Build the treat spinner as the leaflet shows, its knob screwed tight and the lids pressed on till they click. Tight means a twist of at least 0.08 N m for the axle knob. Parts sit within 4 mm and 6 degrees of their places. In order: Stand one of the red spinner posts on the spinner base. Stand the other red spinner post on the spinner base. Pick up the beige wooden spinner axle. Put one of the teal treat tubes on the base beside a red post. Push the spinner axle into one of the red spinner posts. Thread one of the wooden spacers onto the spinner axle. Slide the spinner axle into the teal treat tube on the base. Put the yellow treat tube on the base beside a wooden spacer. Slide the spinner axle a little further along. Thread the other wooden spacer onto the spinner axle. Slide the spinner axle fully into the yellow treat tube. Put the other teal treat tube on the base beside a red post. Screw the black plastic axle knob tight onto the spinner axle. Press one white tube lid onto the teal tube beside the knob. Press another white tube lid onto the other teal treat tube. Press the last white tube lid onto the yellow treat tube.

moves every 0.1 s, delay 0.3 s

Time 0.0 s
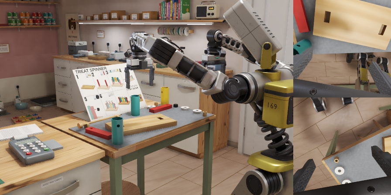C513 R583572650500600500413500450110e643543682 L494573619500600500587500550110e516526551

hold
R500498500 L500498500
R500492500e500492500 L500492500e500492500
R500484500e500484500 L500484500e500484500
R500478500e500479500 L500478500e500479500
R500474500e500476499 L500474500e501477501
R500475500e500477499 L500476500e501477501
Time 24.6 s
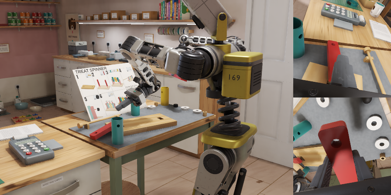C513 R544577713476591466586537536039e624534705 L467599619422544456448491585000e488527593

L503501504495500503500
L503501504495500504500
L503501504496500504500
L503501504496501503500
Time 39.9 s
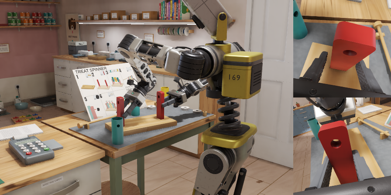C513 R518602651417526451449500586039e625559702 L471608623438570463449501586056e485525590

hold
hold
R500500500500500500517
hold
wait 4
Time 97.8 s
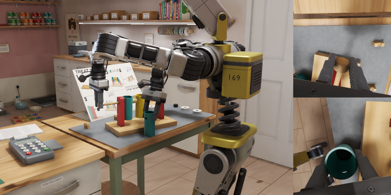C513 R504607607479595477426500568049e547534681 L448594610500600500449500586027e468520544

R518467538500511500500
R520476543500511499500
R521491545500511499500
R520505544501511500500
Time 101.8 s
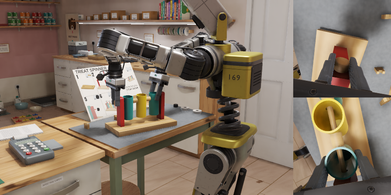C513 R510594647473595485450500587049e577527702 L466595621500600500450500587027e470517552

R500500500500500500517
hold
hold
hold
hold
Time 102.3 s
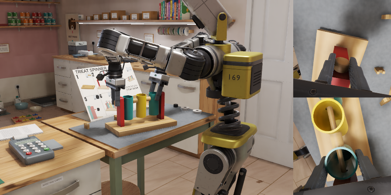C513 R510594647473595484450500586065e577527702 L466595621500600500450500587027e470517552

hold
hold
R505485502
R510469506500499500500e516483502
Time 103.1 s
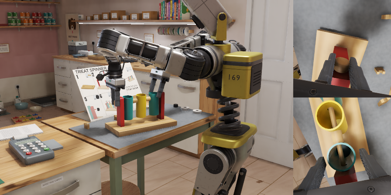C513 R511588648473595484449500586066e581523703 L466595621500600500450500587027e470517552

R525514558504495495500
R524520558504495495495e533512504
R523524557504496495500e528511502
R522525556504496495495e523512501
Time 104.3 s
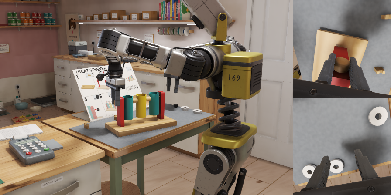C513 R539601713494600496433499575048e612532707 L466595621500600500450500587027e470517552

R504509514
hold
hold
hold
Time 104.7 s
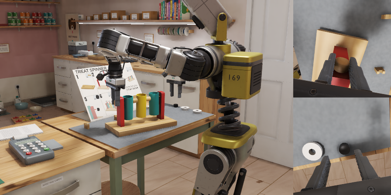C513 R545612731500600499430501571048e610536708 L466595621500600500450500587027e470517552

hold
hold
hold
hold
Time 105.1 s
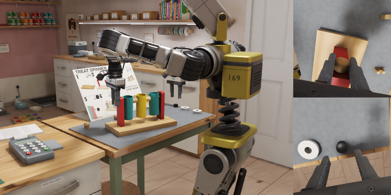C513 R545613732500600499429501571048e610536708 L466595621500600500450500587027e470517552

R500507499
R500516499501500501500
R500524499e495504501
R500527499
R500523500
R501517500
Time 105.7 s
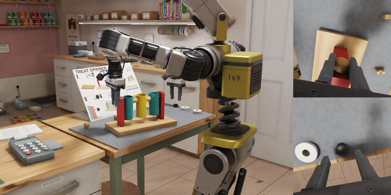C513 R545617732500600500429500571048e609537708 L466595621500600500450500587027e470517552

R500509500
hold
hold
R500499500500500500496
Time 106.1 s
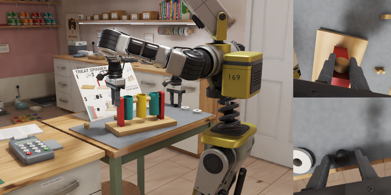C513 R545626732500600500429500571048e607540708 L466595621500600500450500587027e470517552

hold
R500500500500500500496
hold
R500500500500500500496
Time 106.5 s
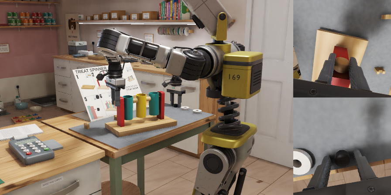C513 R545626732500600500429500571044e606540708 L466595621500600500450500587027e470517552

hold
R500500500500500500496
hold
R500500500500500500496
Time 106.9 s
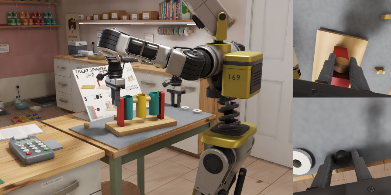C513 R545626732500600500429500571036e606540708 L466595621500600500450500587027e470517552

hold
R500500500500500500496
hold
hold
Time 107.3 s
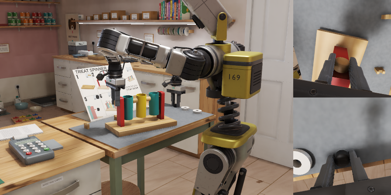C513 R545626732500600500429500571028e606540708 L466595621500600500450500587027e470517552

hold
R499485497499501502496
R497470491496501507500
R493466473490503517500
R489470453483505526500
R486473441480506531500
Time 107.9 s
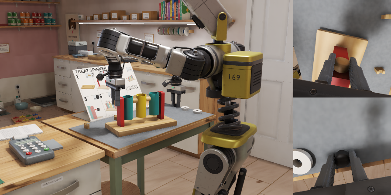C513 R545624731499600500430499571027e607540708 L466595621500600500450500587027e470517552

R485476437478505532500
R485478435477504532500
R486478437477504531500
R488481446480504527500
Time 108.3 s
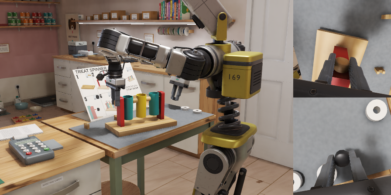C513 R541611714466592481436492576027e626539705 L466595621500600500450500587027e470517552

R491484455483503522500
R492486459484502520500
R493487461485502519500
R494488462485501519500
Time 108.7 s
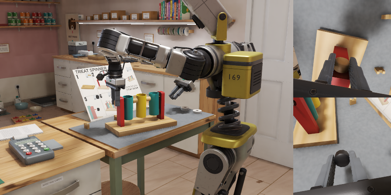C513 R535602688431559459444491583027e639540699 L466595621500600500450500587027e470517552

R494487463485501519500
R494488467486501517500
R496490472489501515500e490519502
R497493482493501510500
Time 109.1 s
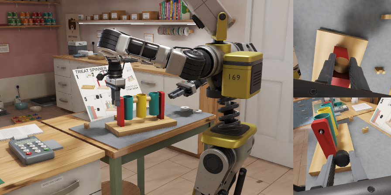C513 R533596671417527451448496585027e639542699 L466595621500600500450500587027e470517552

R499497493
R500499499499500501500
hold
hold
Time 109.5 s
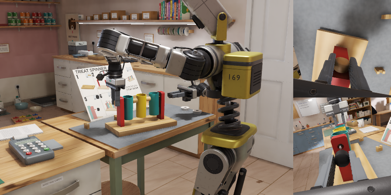C513 R531592659414501450450500586027e635549700 L466595621500600500450500587027e470517552

hold
hold
R496500497503499502500
R491500494505499503500
R489501493506500503500
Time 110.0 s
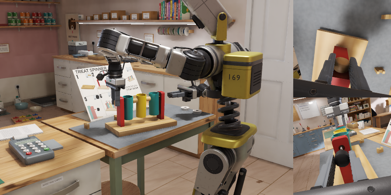C513 R531592659414500450450500586027e635549700 L466595621500600500450500587027e470517552

R490500494506500503500
R492500495506500504500
R493500496506500504500
R494500497506500503500
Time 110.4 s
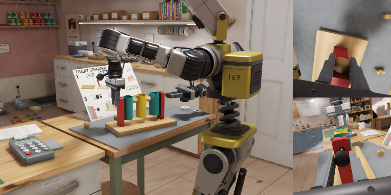C513 R528592657414500449449493586027e633551701 L466595621500600500450500587027e470517552

R496500497506500503500
R497500497506500504500
R497500498506500503500
R498500500504500502500
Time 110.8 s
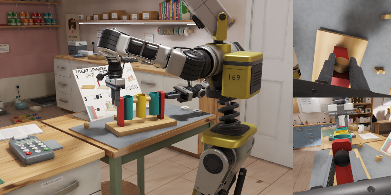C513 R525592655414500449450483585027e631554701 L466595621500600500450500587027e470517552

R499500500
hold
hold
hold
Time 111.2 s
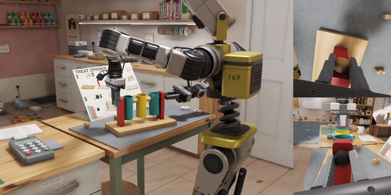C513 R524592654414500449451474583027e632557700 L466595621500600500450500587027e470517552

hold
R499500498
R498500497499501500500
R497500498
R498500499
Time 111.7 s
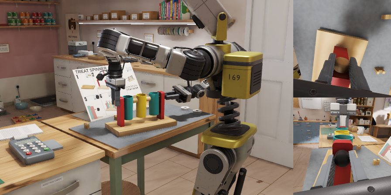C513 R524592654414500449451474583027e632558700 L466595621500600500450500587027e470517552

hold
hold
R499500499e501504498
Re502504498
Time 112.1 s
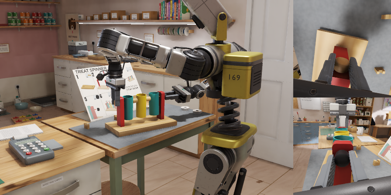C513 R523592653414499450451475584027e632560699 L466595621500600500450500587027e470517552

R499500499
hold
hold
R499500499480499488500e499501500
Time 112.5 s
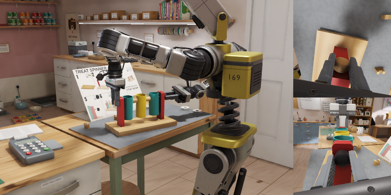C513 R522592653414499450451475584027e632560699 L466595620500600500450500587027e470517552

R499500499460499477500
R499500499451500472500
R499500499450500472500
R499500499450499472500
R499500500450499472500
